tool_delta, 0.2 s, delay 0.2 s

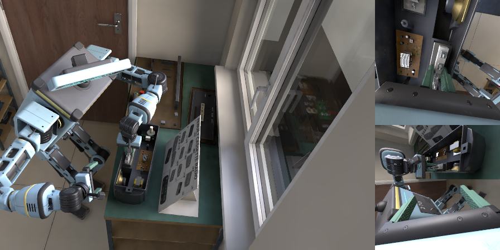R -227 1229 752, 26 52 81, 17 80 -57, 108. L -118 1364 987, 0 100 0, -99 0 11, 18. Base. Camera 1461, 10 75 66, 99 -13 0

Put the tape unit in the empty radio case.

L500500498500500500515
